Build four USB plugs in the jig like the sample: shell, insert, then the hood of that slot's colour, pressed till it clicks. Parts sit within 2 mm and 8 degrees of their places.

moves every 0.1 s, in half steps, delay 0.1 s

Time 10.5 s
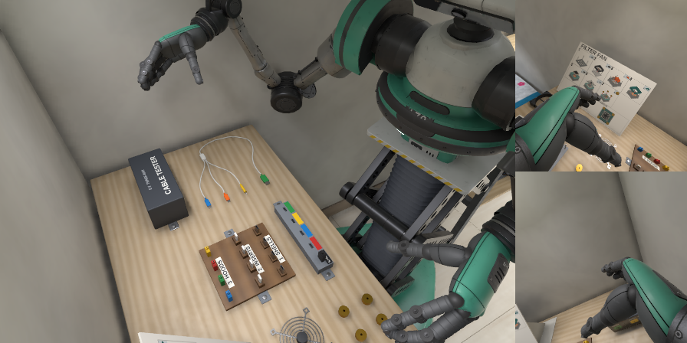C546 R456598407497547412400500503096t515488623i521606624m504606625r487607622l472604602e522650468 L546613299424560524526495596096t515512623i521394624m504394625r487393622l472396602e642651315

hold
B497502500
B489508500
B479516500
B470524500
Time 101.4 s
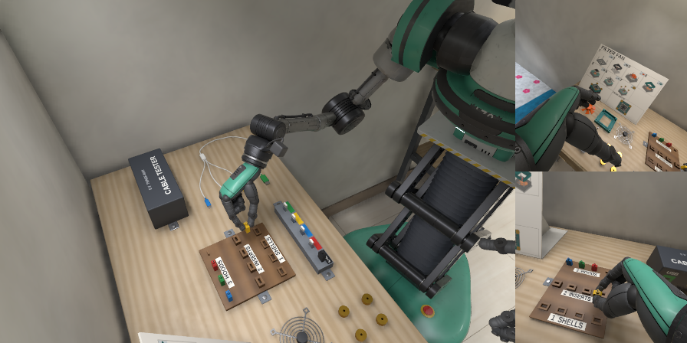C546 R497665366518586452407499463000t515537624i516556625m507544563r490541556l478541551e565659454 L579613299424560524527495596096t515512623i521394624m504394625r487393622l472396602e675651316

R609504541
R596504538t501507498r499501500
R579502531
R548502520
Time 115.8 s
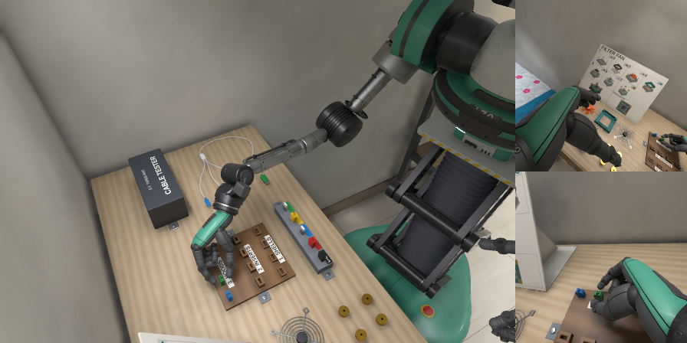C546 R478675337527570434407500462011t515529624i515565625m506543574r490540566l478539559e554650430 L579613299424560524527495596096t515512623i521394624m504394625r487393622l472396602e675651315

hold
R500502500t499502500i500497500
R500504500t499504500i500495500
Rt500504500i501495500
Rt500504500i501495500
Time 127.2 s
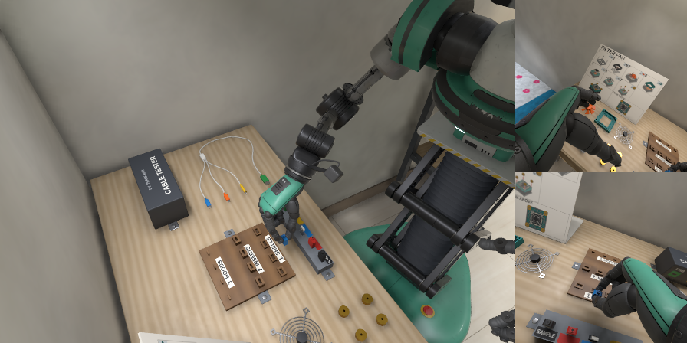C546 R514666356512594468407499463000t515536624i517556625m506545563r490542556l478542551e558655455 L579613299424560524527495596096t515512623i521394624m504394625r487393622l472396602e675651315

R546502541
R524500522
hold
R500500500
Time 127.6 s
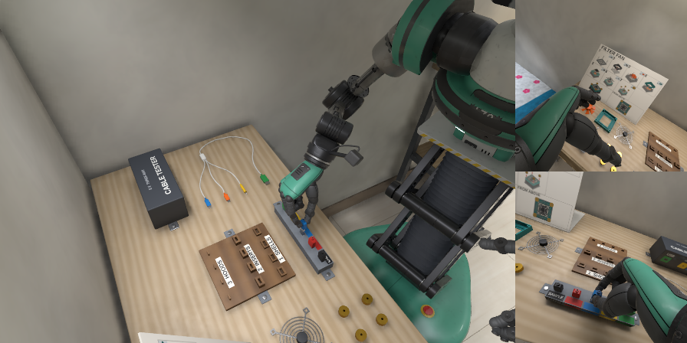C546 R524666365512594468407499462000t515536624i517556625m506545563r490543556l478542551e563656465 L579613300424560524527495596096t515512623i521394624m504394625r487393622l472396602e675651315

hold
hold
R500502500500504502500
R502506500501510506500
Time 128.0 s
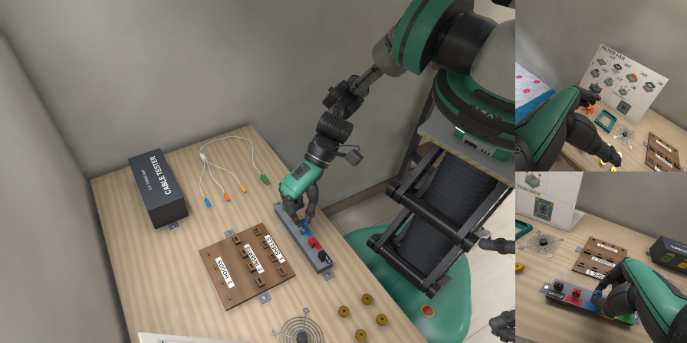C546 R524666365512594469407500463000t515536624i517556625m506545563r490543556l478542551e563656465 L579613299424560524527495596096t515512623i521394624m504394625r487393622l472396602e675651315

R502508500501508506500
R502510500
R500514502
R500518502
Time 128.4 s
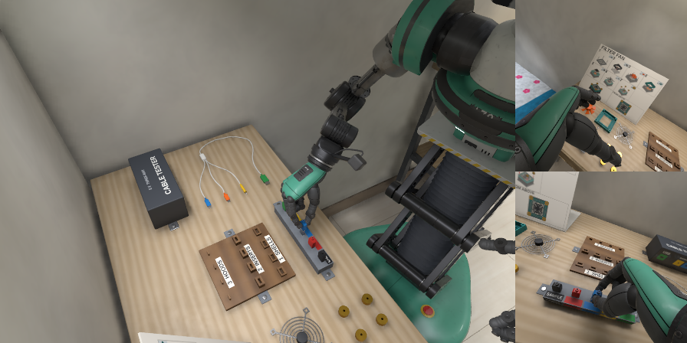C546 R524668365508595469406497467000t515536624i517556625m506545563r490543556l478542551e565657465 L579613299424560524527495596096t515512623i521394624m504394625r487393622l472396602e675651315

R500518500t502507498
R500516500
R500510500
hold
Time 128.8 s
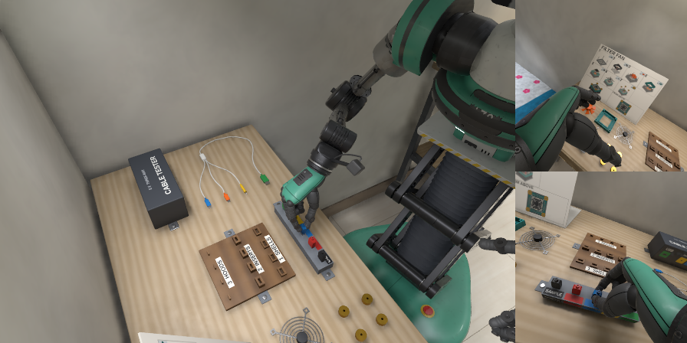C546 R524671365508595469406497467000t516536624i517556625m506545563r490543556l478542551e566657466 L579613299424560524527495596096t515512623i521394624m504394625r487393622l472396602e675651315

hold
R500502500500500500500
hold
Rt502515494i502486494m500500501r500499501l500500501
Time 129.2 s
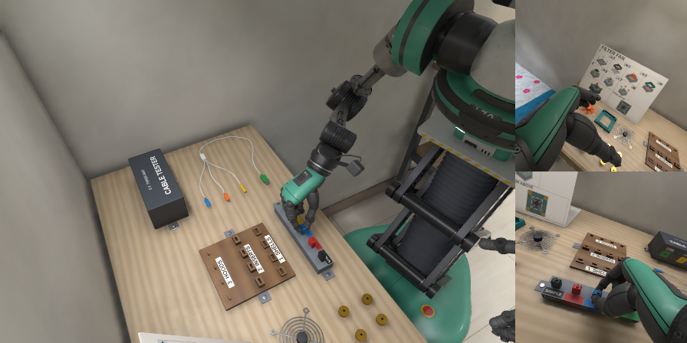C546 R524672365508595468406497467000t516536624i517556625m506545563r490543556l478542551e566657466 L579613299424560524527495596096t515512623i521394624m504394625r487393622l472396602e675651315

R500506500t504528487i505473486m500500502r500499502
R500508500t506539478i508463476m500500501
R500508500i508463476r500501500
R500512502m500500499
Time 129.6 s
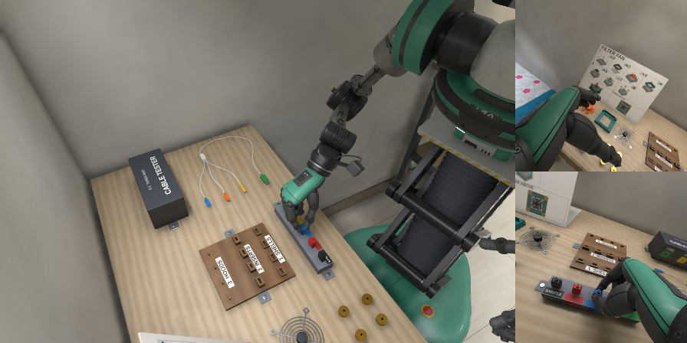C546 R524672365508594468406496466000t517538623i516555625m506545564r490542557l478542552e566657466 L580613300424560524527495596096t515512623i521394624m504394625r487393622l472396602e675651315

R500516502r500501499l501500499
R502518502t505537478m500500499
R502522502
R502526502
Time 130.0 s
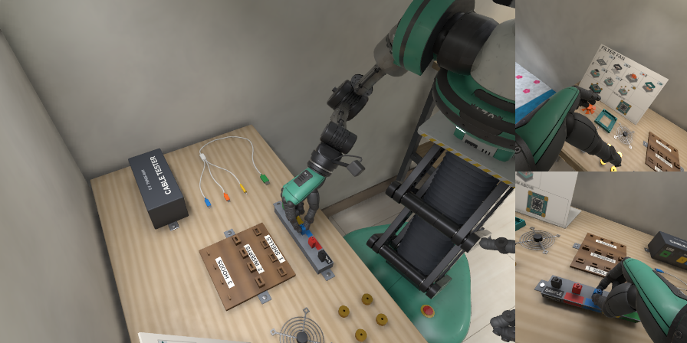C546 R524672365507594467406496467000t517539623i516555625m506545563r490543556l478541551e567657467 L580613300424560524527495596096t515512623i521394624m504394625r487393622l472396602e675651315

R502528502t504537479i508462475
R502530502
hold
hold
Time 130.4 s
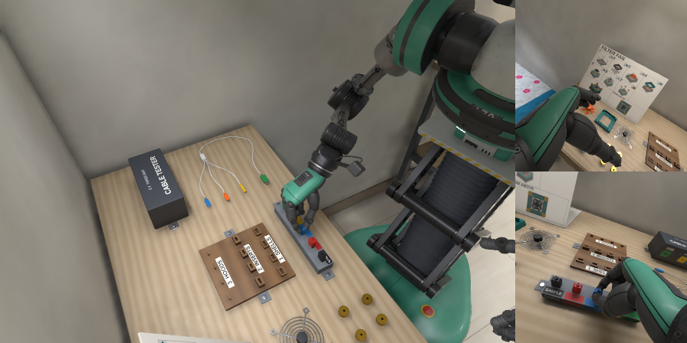C546 R524673365507594467406495467000t517540623i517556625m506545563r490543556l478541551e567657467 L580613300424560524527495596096t515512623i521394624m504394625r487393622l472396602e675651316

R500518500504494497500t502525488i505473486
R500508500504488497500t500506498i501493498
R500506500504490497500t500499500i500501500
R500508500t500499500i500501500
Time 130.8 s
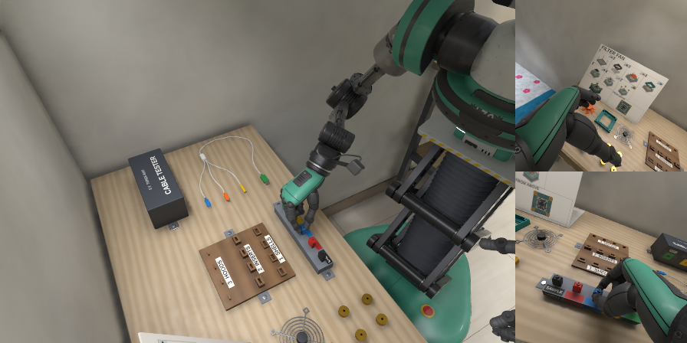C546 R524672365509594468408496461000t517538623i517557626m506545563r490543556l478541551e566657468 L579614299424560524527495596096t515512623i521394624m504394625r487393622l472396602e675651315

R500506500t500499500i500501500
Rt500498500i500502500
Rt499493500i499507499m500500502r500499502l500499501
R500496500t499485500i499513499m500499505r500498505l501497503
